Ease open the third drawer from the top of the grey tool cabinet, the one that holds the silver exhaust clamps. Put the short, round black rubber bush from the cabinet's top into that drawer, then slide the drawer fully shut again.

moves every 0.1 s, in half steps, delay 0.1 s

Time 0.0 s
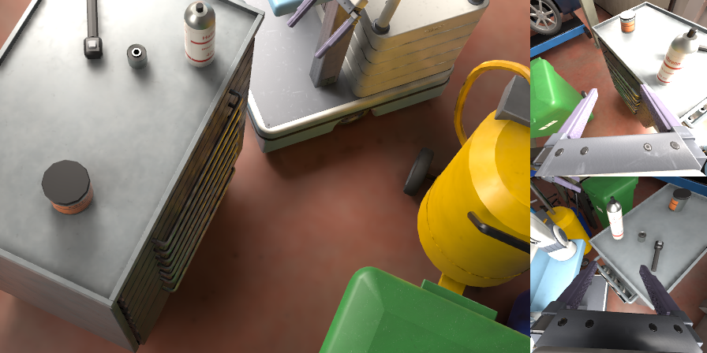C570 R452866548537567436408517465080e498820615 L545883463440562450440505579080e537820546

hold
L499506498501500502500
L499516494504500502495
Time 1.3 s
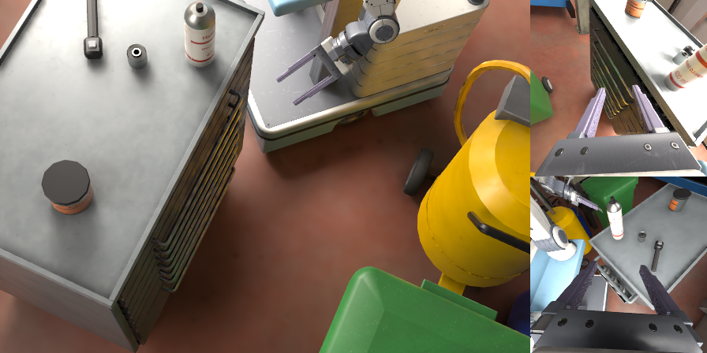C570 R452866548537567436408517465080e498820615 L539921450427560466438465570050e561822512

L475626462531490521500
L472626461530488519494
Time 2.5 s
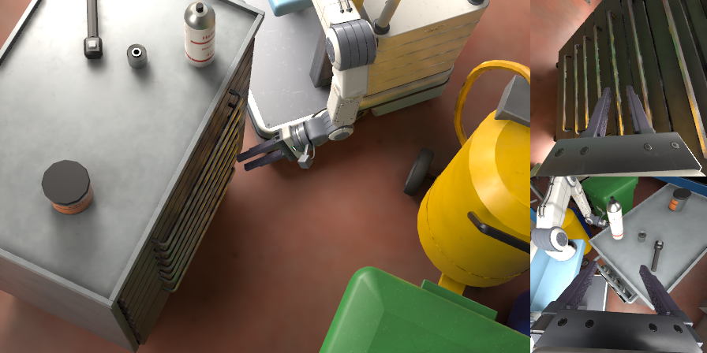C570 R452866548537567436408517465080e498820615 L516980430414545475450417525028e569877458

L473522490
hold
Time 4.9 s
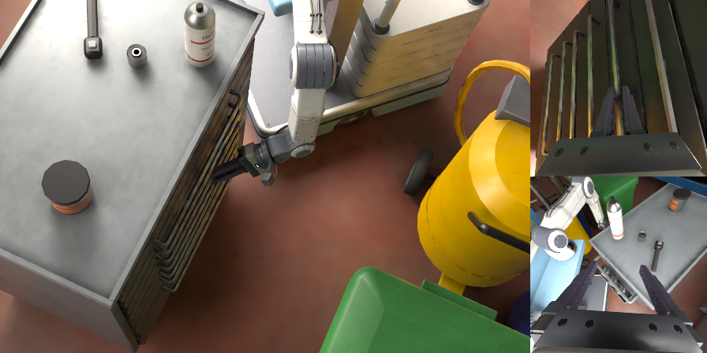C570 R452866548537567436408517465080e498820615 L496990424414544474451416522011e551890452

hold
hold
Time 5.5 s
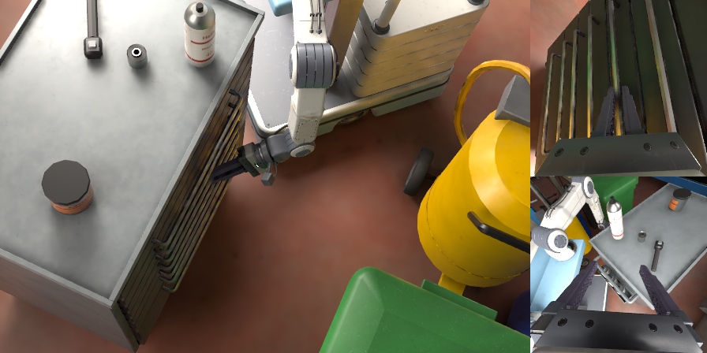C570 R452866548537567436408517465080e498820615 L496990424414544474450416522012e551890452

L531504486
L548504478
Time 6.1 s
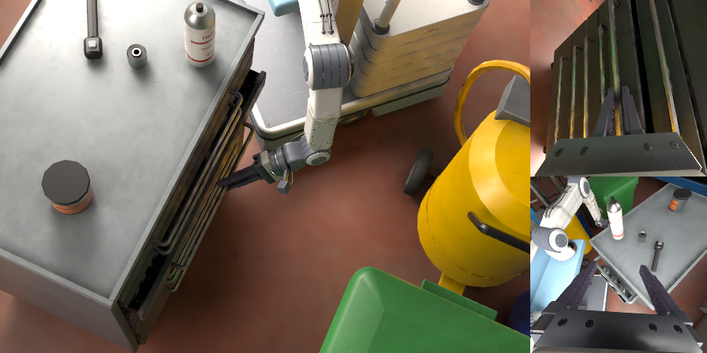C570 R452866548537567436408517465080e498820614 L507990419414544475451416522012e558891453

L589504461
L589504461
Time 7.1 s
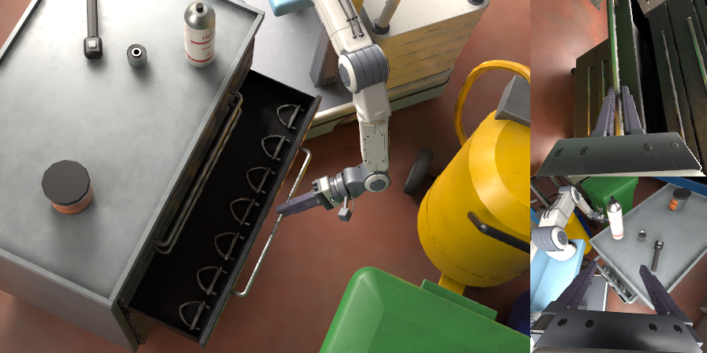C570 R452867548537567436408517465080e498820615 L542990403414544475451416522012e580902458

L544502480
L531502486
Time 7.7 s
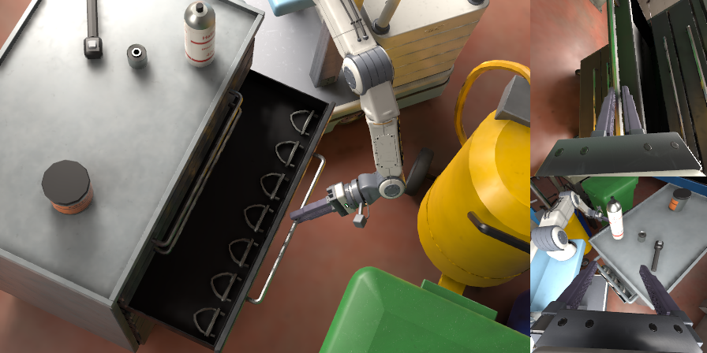C570 R452867548537567436408517465080e498820615 L550990400414544475451416522012e583908460

L500500500500500500500
hold
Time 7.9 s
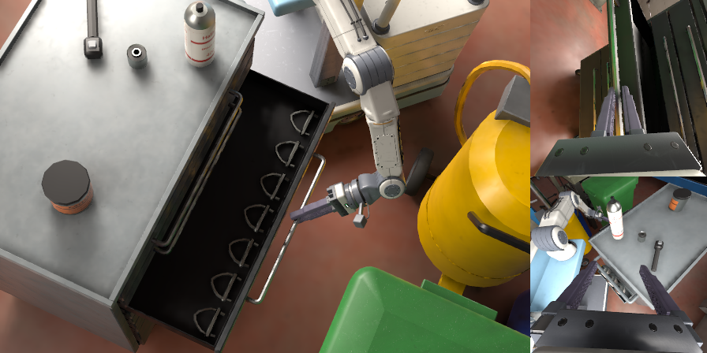C570 R452867548537567436408517465080e498820615 L550990400414544475451416522012e583908460

hold
hold
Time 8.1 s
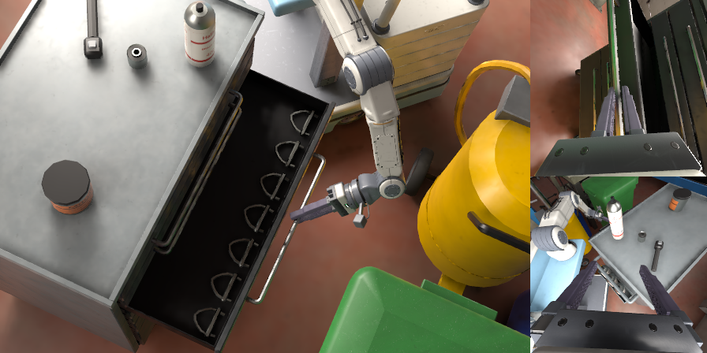C570 R452867548537567436408517465080e498820615 L550990400414544475451416522012e583908460

L500500500500500500516
hold
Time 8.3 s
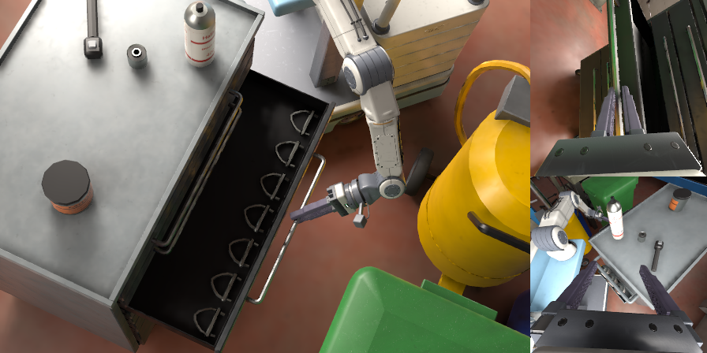C570 R452866548537567436408517465080e498820615 L550990400414544475451416521012e583908460

hold
hold
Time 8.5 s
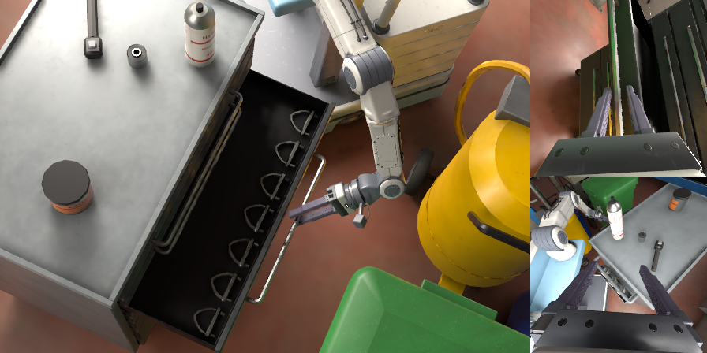C570 R452866548537567436408517465080e498820615 L550991400414544475451416521028e583908460

hold
L510496501
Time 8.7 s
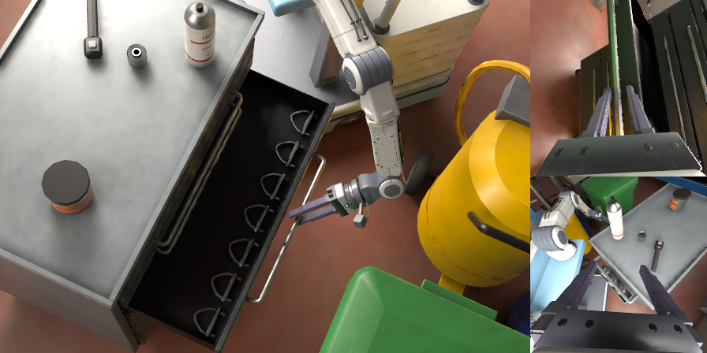C570 R452866548537567436408517465080e498820615 L550991400414544475451416521028e583908460

L524492504497498499500
L541472510
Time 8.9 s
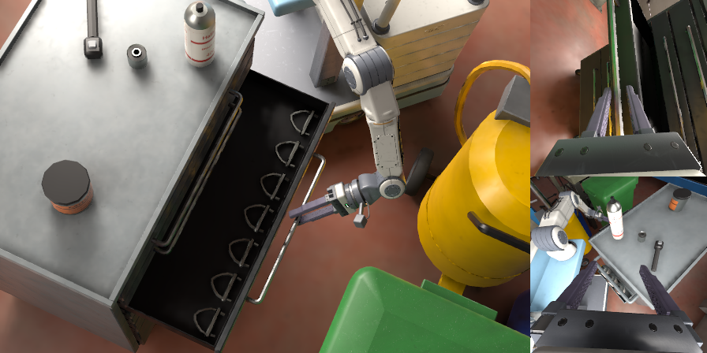C570 R452867548537567436408517465080e498820615 L550990400414544475451416521028e583908460

L553450515499496498500
L548416518501494495500
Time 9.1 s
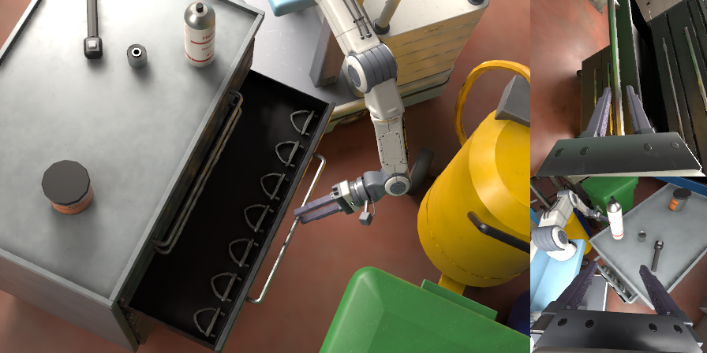C570 R452867548537567436408517465080e498820615 L554988401414544474450416522028e585907461

L531392521505492492500
L501374518504490491500
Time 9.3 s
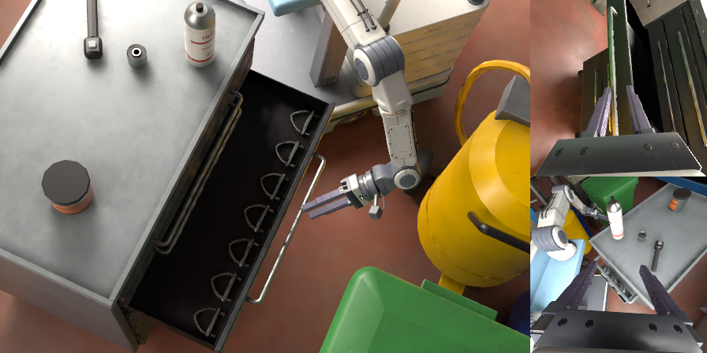C570 R452866548537567436408517465080e498820615 L558981402415546472448417520028e588900462

L474370515504490491500
L450374509503490489500
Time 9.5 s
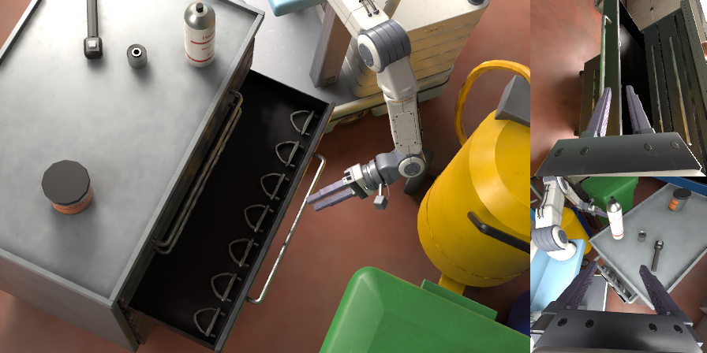C570 R452866548537567436408517465080e498820615 L558970404418548470446418518028e588887464

L434380507500488488500
L421386501497488488500
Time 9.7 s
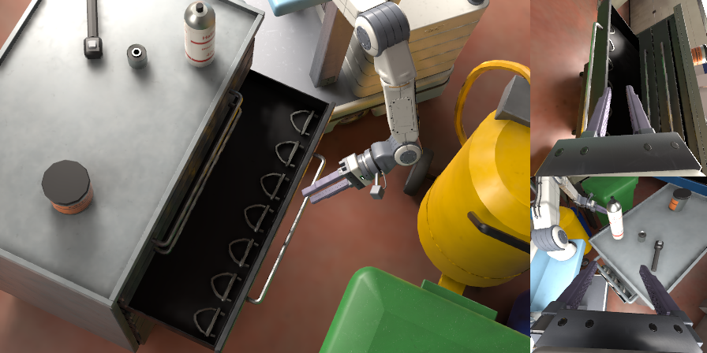C570 R452867548537567436408517465080e498820615 L554959405420551468442420515028e584873466

L415392498496488489504
L406398496496488489500
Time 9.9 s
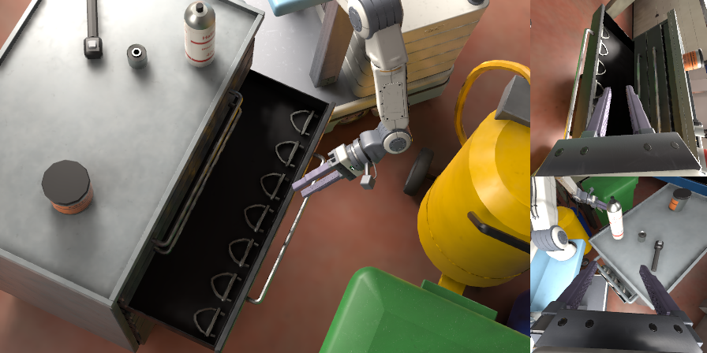C570 R452867548537567436408517465080e498820615 L547950405424554464439422514028e579861469

L402402496494486490505
L397406499492486491500
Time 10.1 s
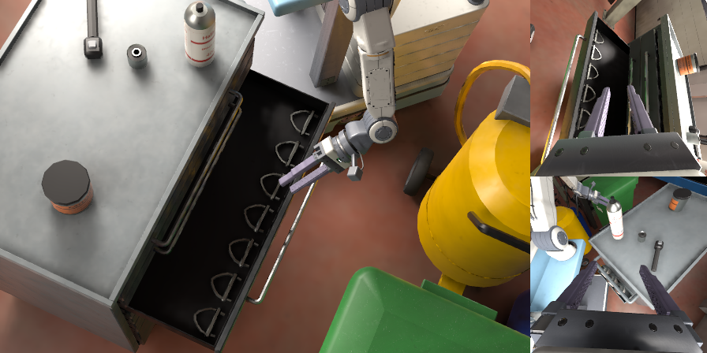C570 R452867548537567436408517465080e498820615 L539941404427556461436425513036e572851472

L395410500492486491504
L393416504491486489500
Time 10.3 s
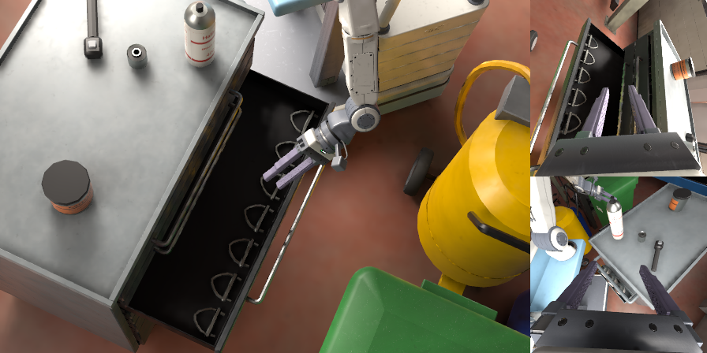C570 R452867548537567436408517465080e498820615 L530933404430557456433427512040e564843477

L390418508490486487504
L386422512490484487500
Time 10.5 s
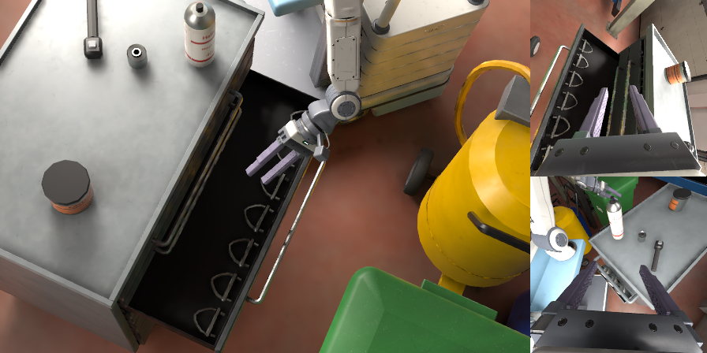C570 R452867548537567436408517465080e498820615 L521926404434558452430429510044e557837483

L386426517489484486504
L384432521490484483500
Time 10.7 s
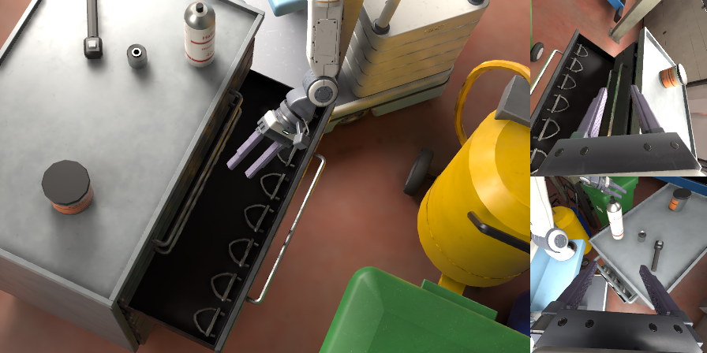C570 R452867548537567436408517465080e498820615 L512919405439559447427433509048e550831489

L384434525488486479504
L384438528487486475500
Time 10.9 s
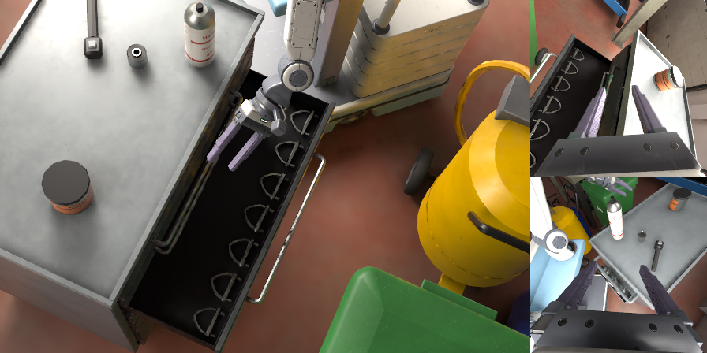C570 R452867548537567436408517465080e498820615 L502914407445560442423437508052e545827496

L385438529486486473504
L385444538487486471500
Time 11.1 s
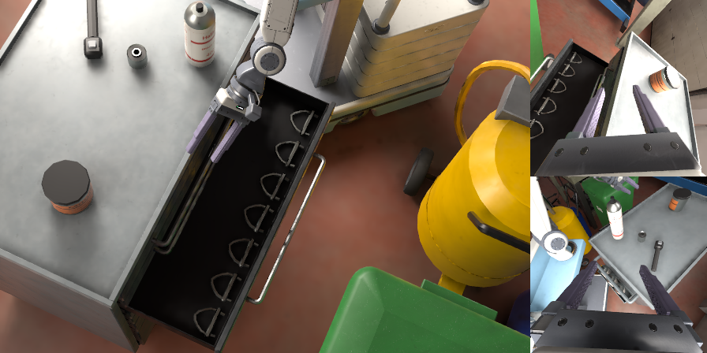C570 R452867548537567436408517465080e498820615 L492909409452562438418443507056e540825503

L389450548486486469504
L394462568488488468500
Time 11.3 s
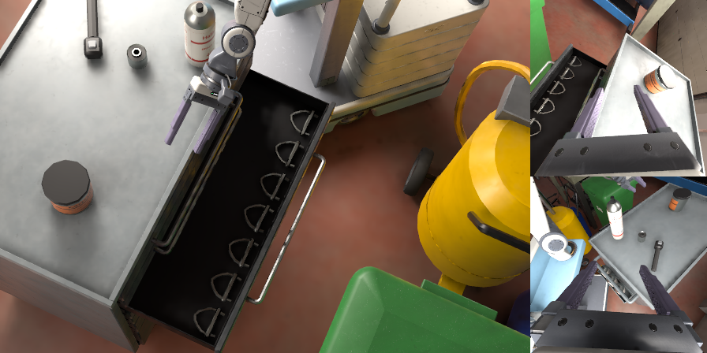C570 R452867548537567436408517465080e498820615 L482904412460563434413451505060e536823508

L402472582488492468504
L411486597488496468500
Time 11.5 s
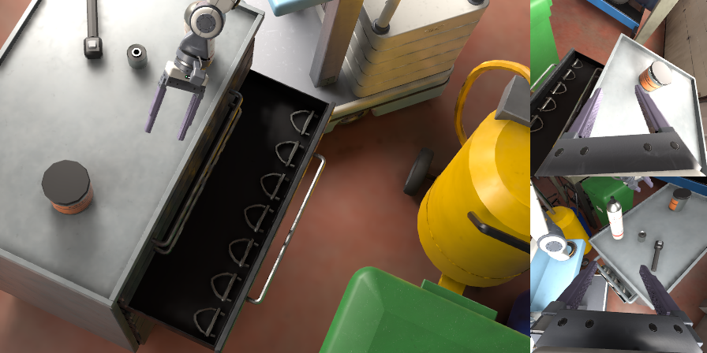C570 R452867548537567436408517465080e498820615 L473901418469564430409460504064e532823512

L422498607487500471504
L434512616485502472500
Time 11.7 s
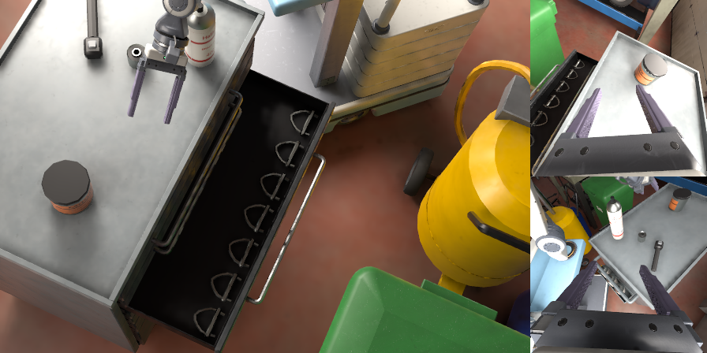C570 R452867548537567436408517465080e498820615 L465899427475564427405468504068e529822516

L448522622486506473500
L460532627486512476500
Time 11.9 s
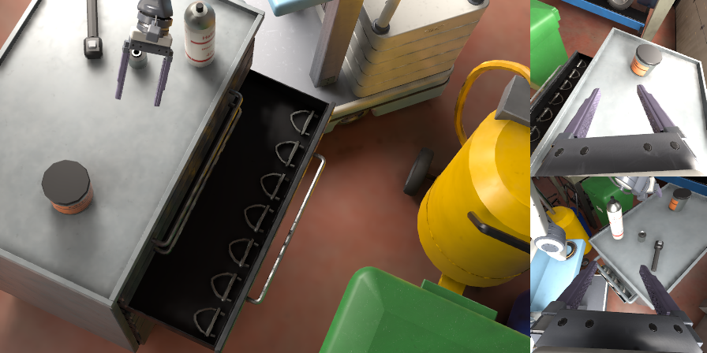C570 R452867548537567436408517465080e498820615 L460900437480563425403477506068e526823519

L470540630487516478500
L484550629486520480500
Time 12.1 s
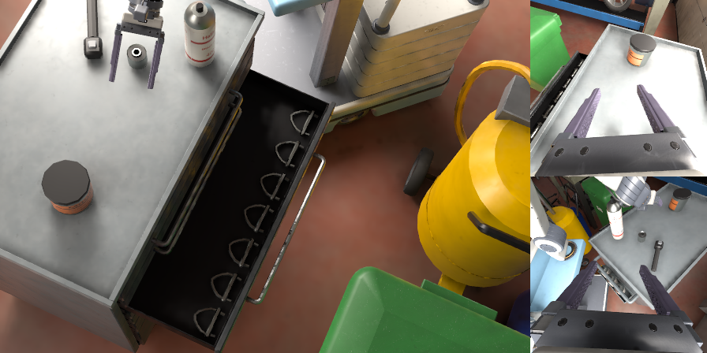C570 R452867548537567436408517465080e498820615 L456903447482561423402484510068e523823522

L496554626489524481500
L508556614491526485500
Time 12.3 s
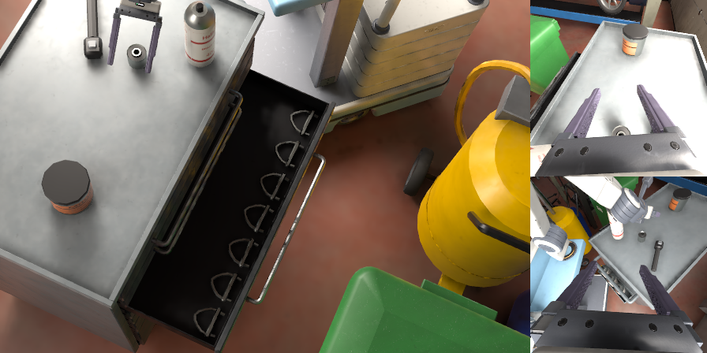C570 R452867548537567436408517465080e498820615 L455907459481559421402490516068e521823525

L517554602493526485500
L519544578496520489500
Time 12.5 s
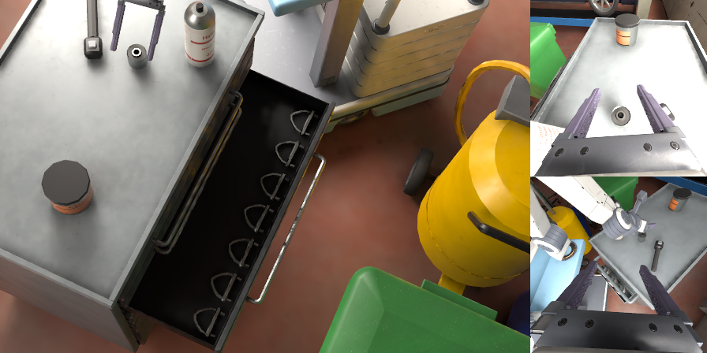C570 R452867548537567436408517465080e498820615 L456912468477557421403495524068e520823528

L516532554498514492500
L510518529500508496500
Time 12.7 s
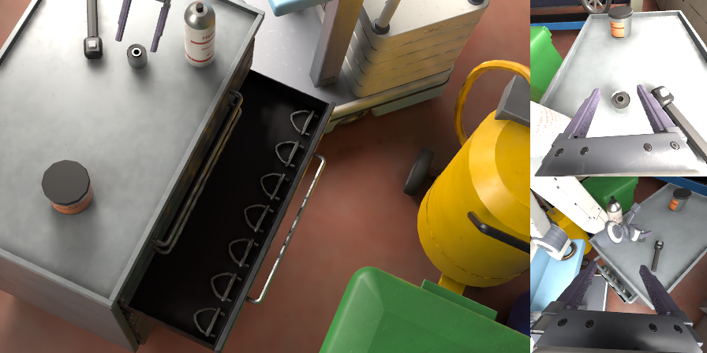C570 R452867548537567436408517465080e498820615 L457916475475557422405499530068e520823530

hold
hold
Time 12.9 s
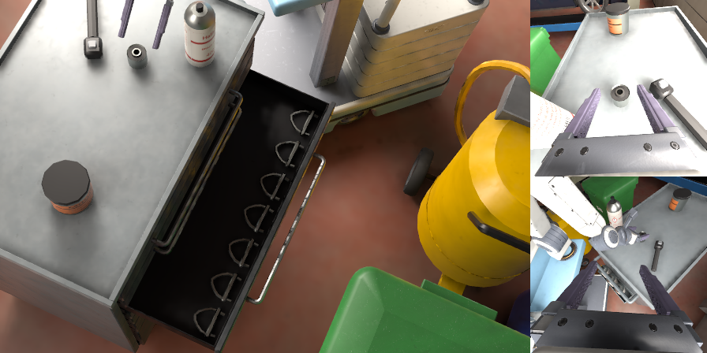C570 R452867548537567436408517465080e498820615 L458917477474557422405500532068e520823531

hold
L498508497
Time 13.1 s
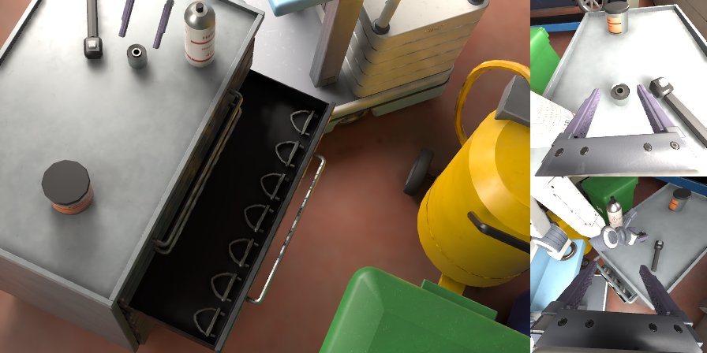C570 R452867548537567436408517465080e498820615 L458917478473557422406500533068e520823532

L496516493
L492532484
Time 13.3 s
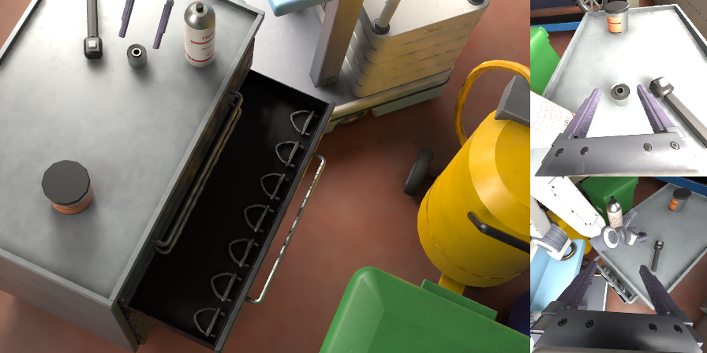C570 R452866548537567436408517465080e498820615 L458918477473557423406500533068e520823531

L491544477
L491550473
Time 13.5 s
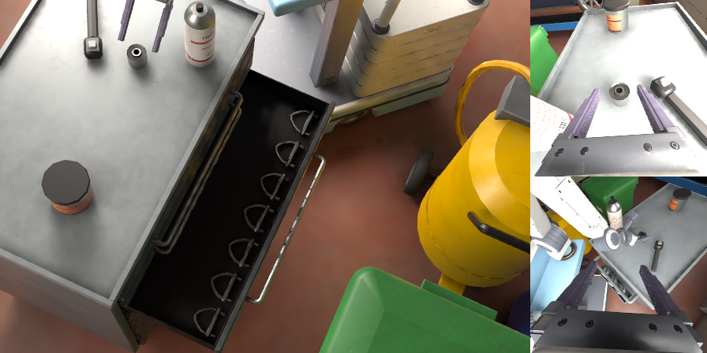C570 R452866548537567436408517465080e498820615 L457921476474557423405501533068e517824531

L492550475
L493538481
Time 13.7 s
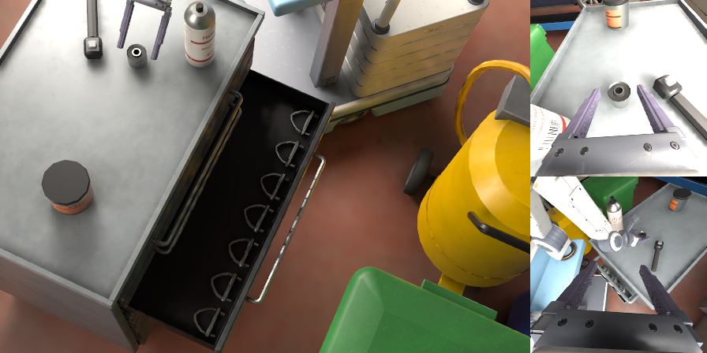C570 R452867548537567436408517465080e498820615 L457925474474557422405501533068e513826529

L495528487
L497518490
